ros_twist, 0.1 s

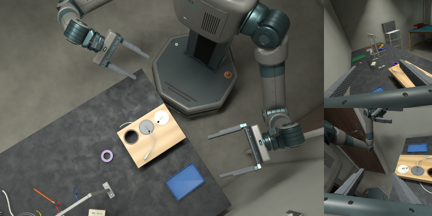R 401 -103 285, -19 83 -53, 88 -9 -46, 85. L 538 316 310, 73 -65 -22, -68 -72 -11, 128. Base. Camera 693 194 1365, -18 -12 -98, -54 84 -1

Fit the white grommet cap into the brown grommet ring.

right_twist: {linear: {x: 0.049, y: 0.090, z: -0.059}, angular: {x: -0.51, y: 0.42, z: -0.29}}
right_gripper: {position: 0.071}
left_twist: {linear: {x: 0.000, y: 0.004, z: -0.001}, angular: {x: 0.00, y: 0.00, z: 0.00}}
left_gripper: {position: 0.128}
cmd_vel: {linear: {x: 0.000, y: 0.000}, angular: {z: 0.00}}
